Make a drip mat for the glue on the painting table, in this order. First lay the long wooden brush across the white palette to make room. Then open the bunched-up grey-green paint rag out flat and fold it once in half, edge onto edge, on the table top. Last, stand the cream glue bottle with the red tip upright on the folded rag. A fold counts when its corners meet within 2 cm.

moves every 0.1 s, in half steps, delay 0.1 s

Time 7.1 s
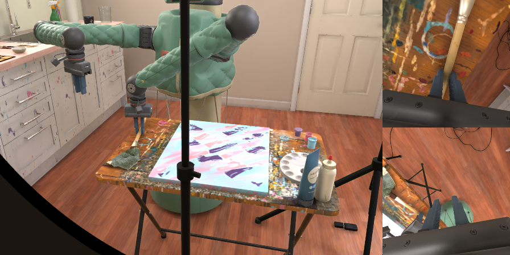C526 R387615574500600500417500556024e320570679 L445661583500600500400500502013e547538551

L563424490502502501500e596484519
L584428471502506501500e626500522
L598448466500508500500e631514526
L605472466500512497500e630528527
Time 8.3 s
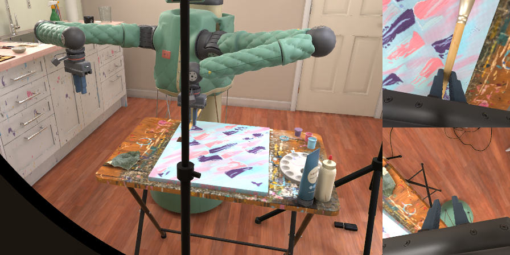C526 R388615574500600500417500556024e319570680 L507646563499600500404499527013e630567580

L601496468500514497500
L601496468498514499500
L600496467498514499500e560630577
L605496466500514497500e545618576
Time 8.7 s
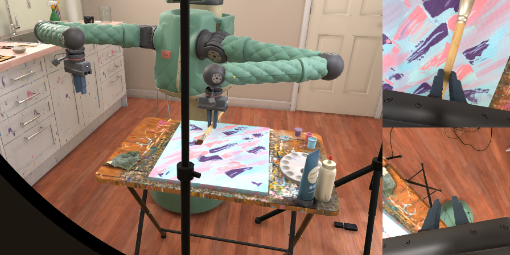C526 R388615574500600500417500556024e319570680 L527646557499600500407499536013e647597598

L611494466500514497500e537598578
L614494465498514499500e530588577
L614494465500514497500e523576570
L615494464500516497500e516568565
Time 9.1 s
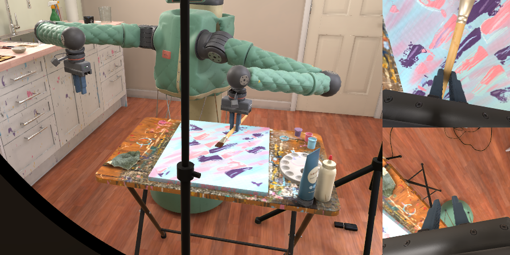C526 R388615574500600500417500556024e319571680 L550645549499600500411499546013e654619615

L613494462500516497500e512552557
L615496464498516499500e510542553
L615494464498514499500e509530544
L613494462500514497500
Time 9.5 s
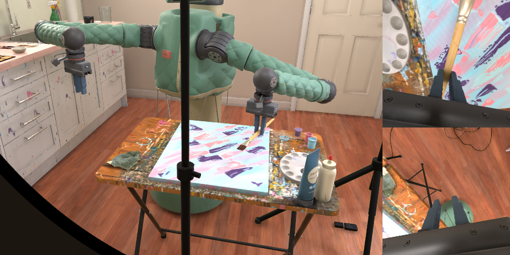C526 R388615574500600500417500556024e319571679 L573645542499600500417499555013e657630628

L614494461500516497500
L610500457500516497500
L604508448498514499500e506494509
L594520435498510499500e505482496
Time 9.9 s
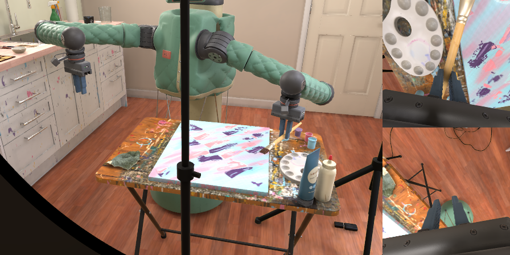C526 R388615574500600500417500556024e319571680 L596646533499600501423499564013e658633634

L572534427498508499500e501474478
L548538429498506496500
L528534443
L512520461
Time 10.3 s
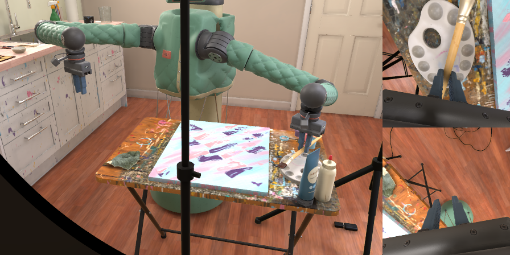C526 R388615574500600501417500556024e319571680 L607654519500600501426499568013e658629630

L504506481
L502498497
hold
hold
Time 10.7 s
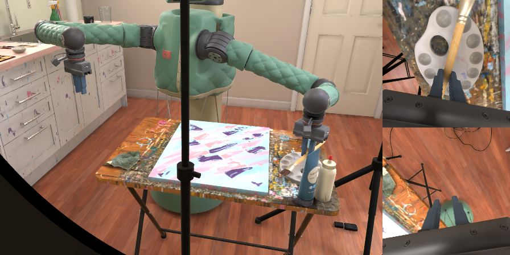C526 R388615574500600500417500556024e319571680 L608655517500600500426500567013e657629629

hold
hold
L496496502
hold
hold
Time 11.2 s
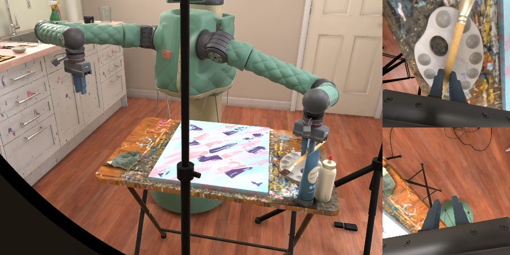C526 R388615574500600501417500556024e319571680 L607655517501600500426500567013e657628629

hold
L500504503
L500514503
L502520501499500502500
L502522501
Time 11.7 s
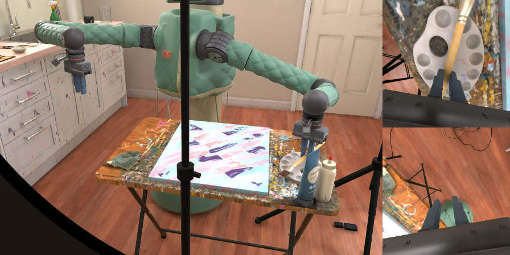C526 R388615574500600500417500556024e319571680 L607658517500600500426500567013e657629630

L500522503
L500518503500500500523
L500510503
hold
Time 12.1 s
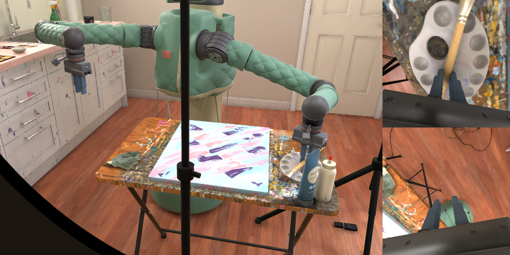C526 R388615574500600500417500556024e319571680 L607663516500600500426500567014e657630631

hold
hold
hold
R508502493498508499500 L499476502
R517508480498516499500 L499454502e500480483
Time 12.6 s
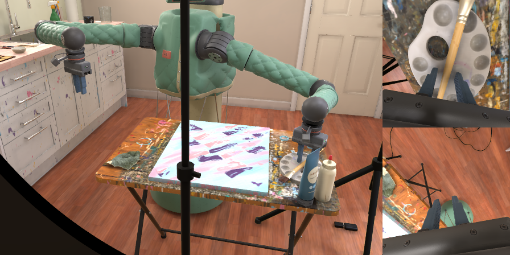C526 R388615574500600500418500557024e319571679 L607663517500600500426500567036e657630630

R530516467500526500500 L499434502e500476480
R538522459500532500500 L500428503e498478479
R542524454499536502500 L500434503e497482478
R542524451499538502500 L500448503
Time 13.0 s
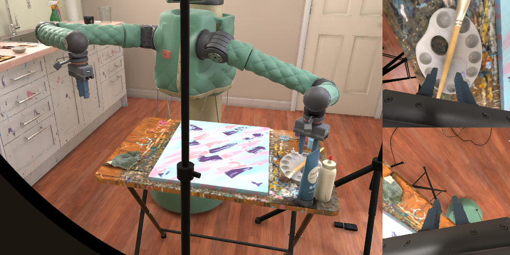C526 R394619566500600500430500572024e325572670 L608650516500600500426500567036e657627628

R542524451500538500500 L498470503
R543524452498538499500
R543524452498538499500
R543522452497538500500 L500496503
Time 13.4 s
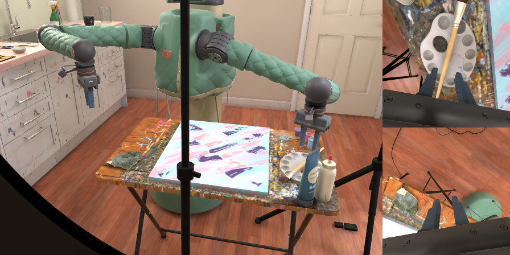C526 R403625555500600500453500588024e333574659 L607645516500600500426500567036e657627627

R543522452499538502500
R543524452500538500500
R543524450500540500500
R542524451498538499500
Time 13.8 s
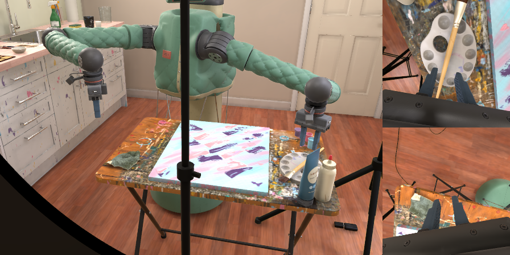C526 R412630545500600501478499598024e342576648 L607645516500600500426500567036e657627627

R544524451497538500500e559514444
R542524451497538500500e561514446
R542522451500538500500e564510448
R544524451500538500500e566520449
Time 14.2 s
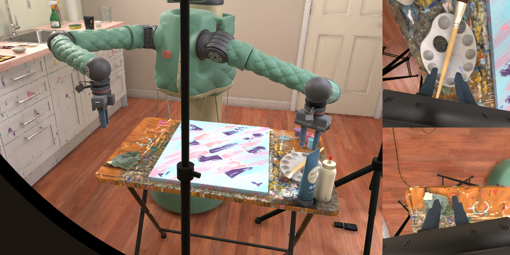C526 R421636534500600500506500600024e353578639 L607645516500600500426500567036e657627627

R543520452497536500500e564522451
R537518458497534500500e561522456
R530518467498528499500e555518464 Le499496492
R521510478500520500500
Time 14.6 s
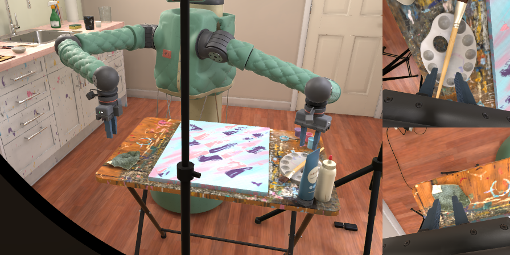C526 R429641524500600500532500595024e363580631 L607645516500600500426500567036e657626627

R510502490
hold
hold
hold
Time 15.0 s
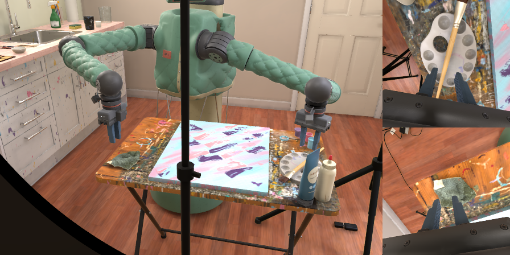C526 R431642521500600500537500593024e365580630 L607645516500600500426500567036e657626627

R500498503
hold
R501504498
R501518488
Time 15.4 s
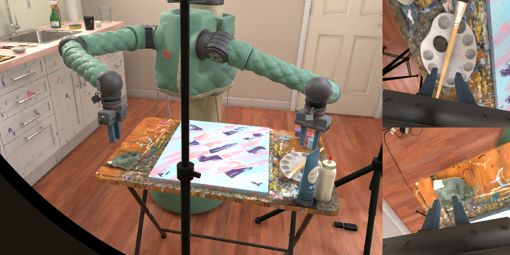C526 R431643521500600500537500593024e365581630 L607645516500600500426500567036e657626627

R504536478498502499500
R504552468
R504560468 L500496503
R505562476
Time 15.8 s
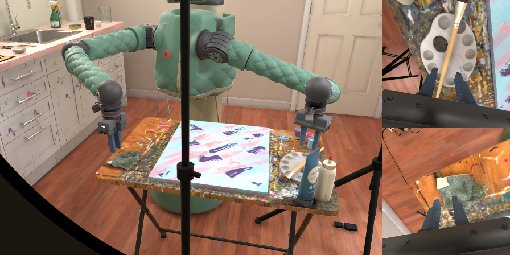C526 R432653515500600500538500593024e371587626 L607645516500600500426500567036e657626627

R502552487
R501542496
R500532500
R499528502 L499496502
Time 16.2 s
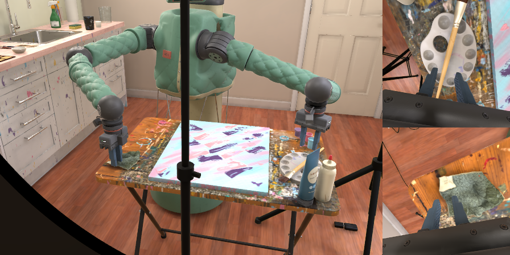C526 R433663513500600500538500593024e374592625 L607645517500600500426500567036e657627627

R499520502
hold
hold
R499498504500502500475
hold
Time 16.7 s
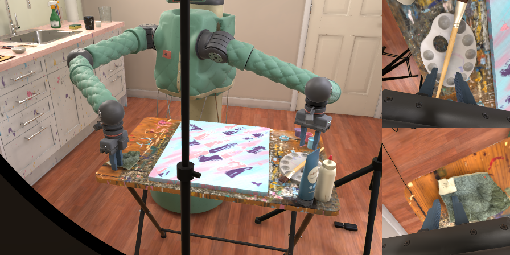C526 R433666513500600500538500592024e374594625 L607645516500600500426500567036e657626627

hold
hold
hold
R499500502 L500496503
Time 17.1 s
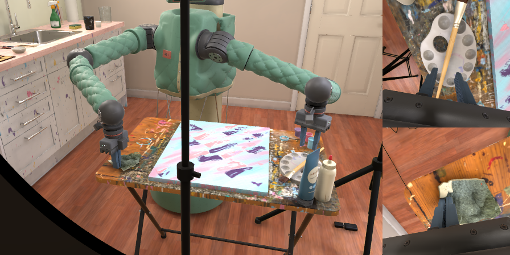C526 R433666513500600500539500592003e374594625 L607645516500600500426500567036e657626627

R501490506
R504472511
R508452516
R509440522499498502500
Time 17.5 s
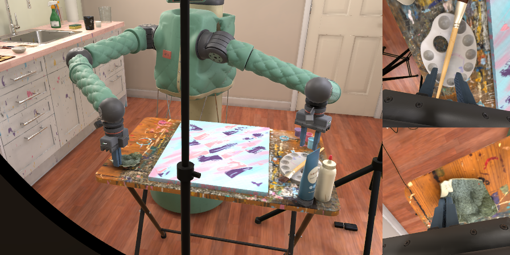C526 R433661514500600500539500592003e373591625 L607645516500600500426500567036e657626627

R514440531497496500500
R520444540497494500500
R523454550497492500500
R528458556496490502500
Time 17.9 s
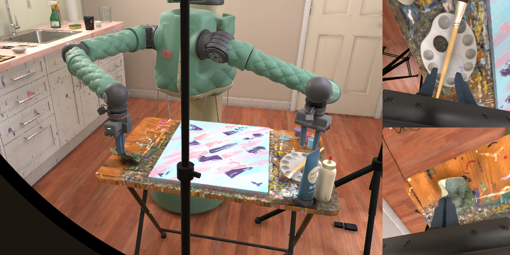C526 R437650522499600498535503594003e367585628 L608645516500600500426500567036e657626627

R528462559494488501500
R530462560493488502500
R529470562490488503500
R527482560485490504500
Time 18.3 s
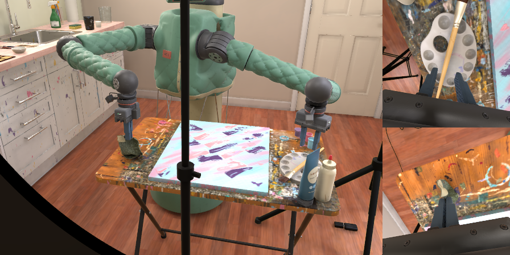C526 R443644533498600492527509596003e361579633 L607645516500600500426500567036e657626627

R521502556479492504500
R514516551475492506500
R512526544472494507500
R509532542470496507500
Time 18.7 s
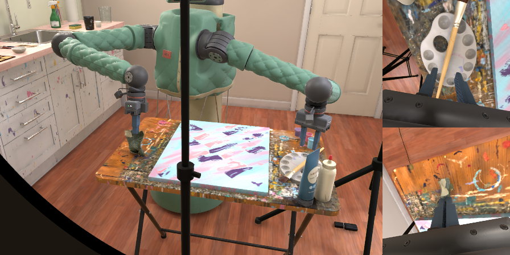C526 R447647544494597475521526594003e354578638 L607645516500600500426500567036e657626627

R508532539470498507500
R506532539470498507500
R507530538470498507500
R508530536470500507500
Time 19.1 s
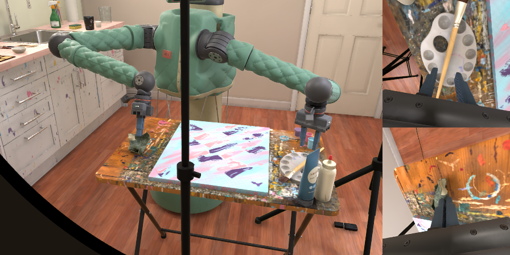C526 R449654551490588454517547586003e349580642 L607645516500600500426500567036e657626627

R506528535471500506500
R506526535471500506500
R505524534472500507500e501528498
R507522530475500506500e504522495
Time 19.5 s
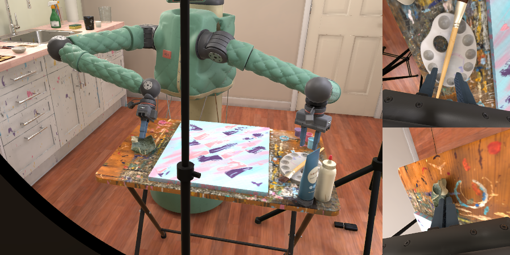C526 R450660558486576437515564575003e347585643 L607645516500600500426500567036e657627627

R506516522482500504500
R503506512490500503500
R501500506497500500500
hold
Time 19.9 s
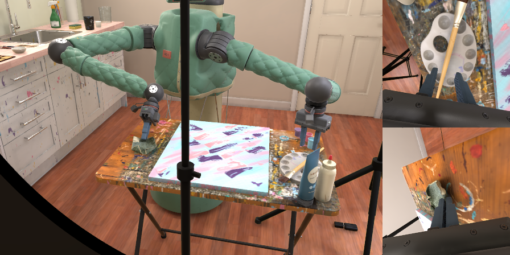C526 R451662561485571431514571569003e347587643 L607645516500600500426500567036e657626627

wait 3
R497492498500500500525
R498488493
R499486492
R498488493
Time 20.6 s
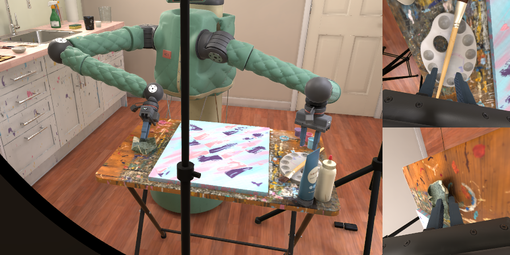C526 R451661560485571431514571570028e347586643 L607645516500600500426500567036e657626627

R498490496
R499492502
R502484517503500500500
R505472526507500498500
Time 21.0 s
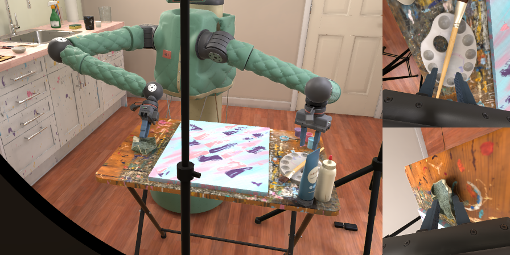C526 R451660559485571431514570570028e347585643 L607645516500600500426500567036e657626627

R503466520518500496500
R499466504530500493500
R498468493536500492500
R497470490537502490500
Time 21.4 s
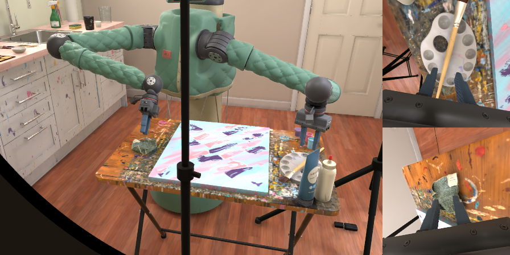C526 R451654561488581443516558580028e347579644 L608645516500600500426500567036e657626627

R494472488537506490500
R491472486537510490480
R489474484534514488500
R490476483531518488500
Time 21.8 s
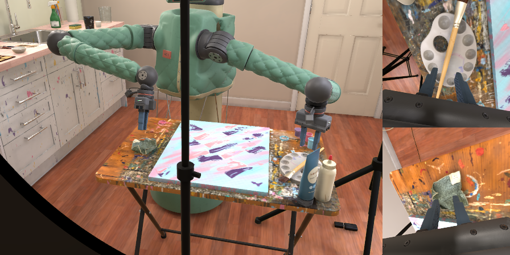C526 R450648558492594467524534591025e349577642 L607645516500600500426500567036e657626627

R488478483528524489500
R486480482527526490500
R484480481524528491500
R486484482522526491500
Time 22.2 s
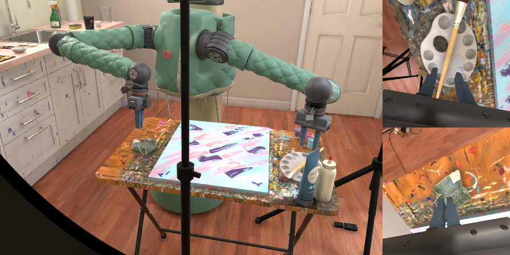C526 R447644554496599488541512590005e352578640 L607645516500600500426500567036e657626627

R490486487516520492500
R493490492512514494500
R497494498505508496500
R497496500
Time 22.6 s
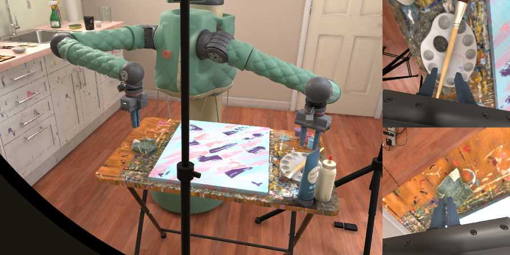C526 R445642551500600500553500585005e353579638 L607645516500600500426500567036e657626627

hold
hold
R505516504498502503500
R514538505494504505500
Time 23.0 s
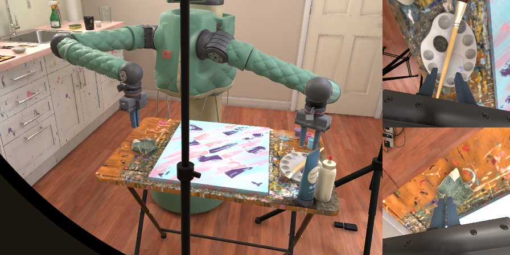C526 R445643551500600500554500584005e353580638 L607645516500600500426500567036e657626627

R520562507490506507500e519518484
R520572507490508507500e519526484
R512568504494506505500
R506560505496502502500
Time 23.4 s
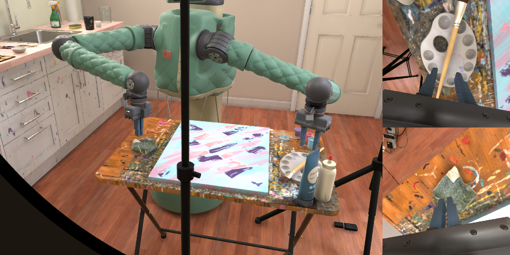C526 R449656552495600494558508581005e356584636 L608645516500600500426500567036e657626627

R499546502
R499536502497500500513
R497518498494500505500
R495502494486500509517
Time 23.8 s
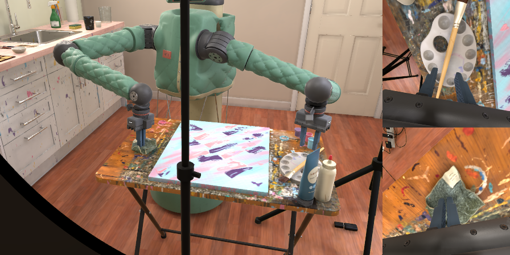C526 R449665552494600492558510581018e356588636 L607645516500600500426500567036e657626627

R493498492479500514500
R493496492478500516506
R493500492490500507500
R492504494505500496508
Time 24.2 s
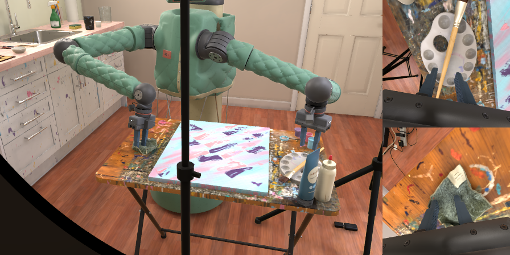C526 R448664550485597480556525579033e357584635 L608645517500600500426500567036e657626627

R490506493517500488500
R492510494523500482512
R492510491522500484500
R492508491517500488514
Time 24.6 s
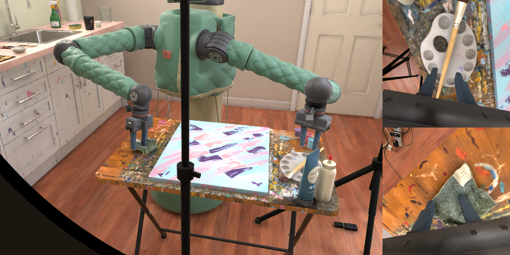C526 R447665548495600492558509581054e356589635 L607645516500600500426500567036e657626627

R488506489509500494500
R488504489504500498515
R488502489
R490502490
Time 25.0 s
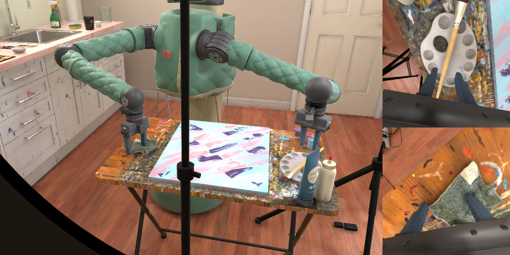C526 R445666546500600500558501582082e357591635 L607645516500600500426500567036e657626627

R492502491
hold
hold
hold
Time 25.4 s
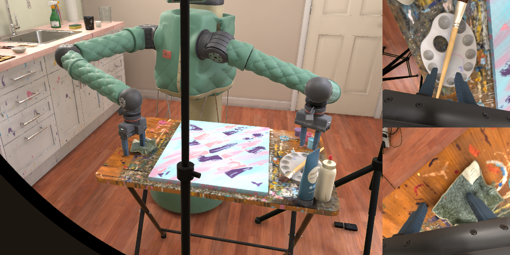C526 R444666544500600500558500582082e357591635 L607645516500600500426500567036e657626627

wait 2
R499498502
R499478502
R500456500
R502438501497490500500
R502436501499480502500
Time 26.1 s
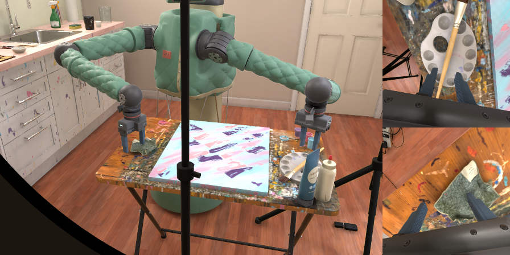C526 R444659544499600499556501583082e357587635 L607645516500600500426500567036e657627627

R503452500500470500500
R504468498500464500460
R504482498500462500460
R504482498500460500460
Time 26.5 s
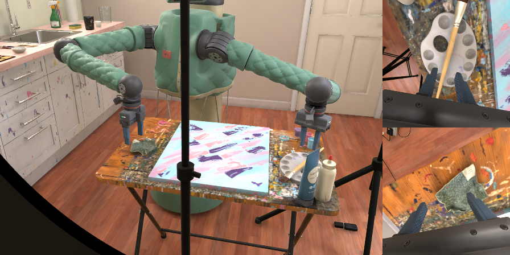C526 R445652543499600499535502594082e357584635 L607645516500600500426500567036e657627627

R504486498500460500500
R504486498500460500460
R506488499502462501466
R506488499502462501500
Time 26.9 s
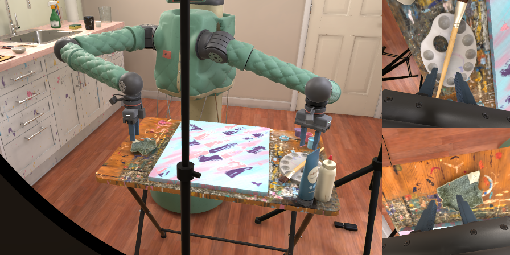C526 R445650542499600499507501600032e358583634 L607645516500600500426500567036e657627627

R504490498500460500500
R504490498500460500500
R504490498500462500500
R504488498500462500500
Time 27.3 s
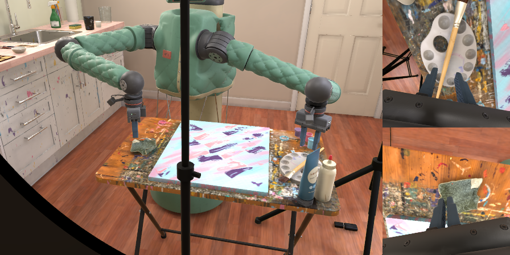C526 R447648542499600499478501598006e360583633 L607645516500600500426500567036e657627627

R502490497500462500500
R504492498500462500500
R504492498500462500500
R504492501500460500500
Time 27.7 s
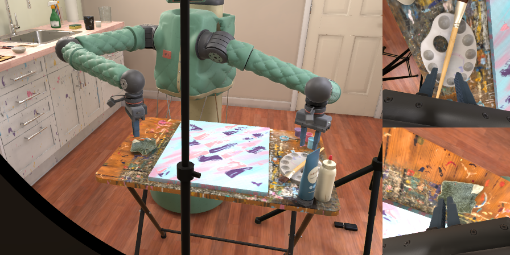C526 R447647540500600499452500588006e360582633 L607645516500600500426500567036e657627627

R504490501500460500500
R506492499500460500500
R504492498500464500500
R504492498500464500500
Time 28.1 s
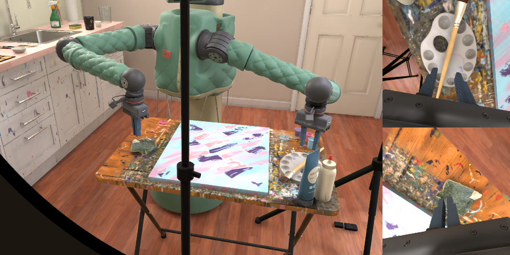C526 R448646540500600499430500571006e361582632 L607645516500600500426500567036e657627627

R503492500500472500500
R503494500500480500500
R500496500500490500500
R499496502
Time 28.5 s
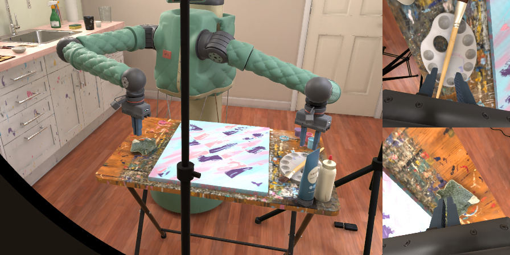C526 R449645539500600500419500559006e362582632 L607645516500600500426500567036e657627627

hold
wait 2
R504512508498496496500
R508532513496490492500
R511554518494486491500e492542504
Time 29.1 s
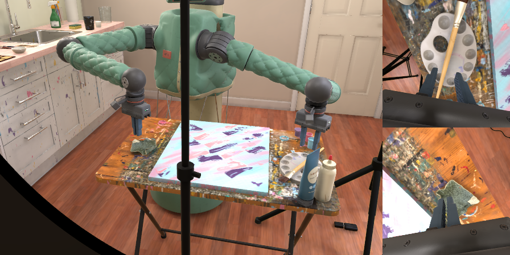C526 R449647540502600499418502558006e360585633 L608645516500600500426500567036e657627627

R512562517494486491500
R508562513495492494500
R502554507498496496500
R500542503
